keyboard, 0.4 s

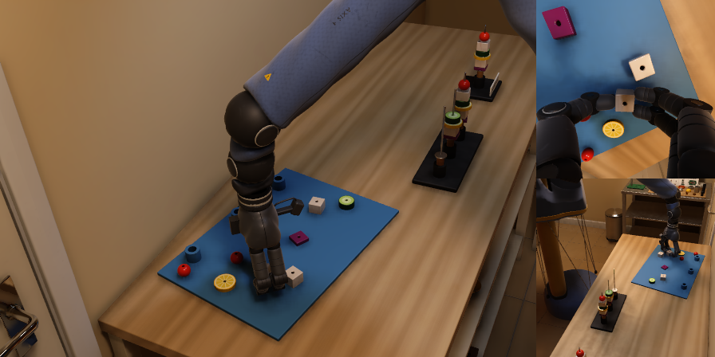R -79 874 909, -1 100 0, 27 0 -96, 24, tips 0 -25 158, 15 21 160, -15 21 160. Base. Camera 897, -5 58 81, 100 8 0

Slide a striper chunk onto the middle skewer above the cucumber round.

> d5 r35 w4 q1 x15
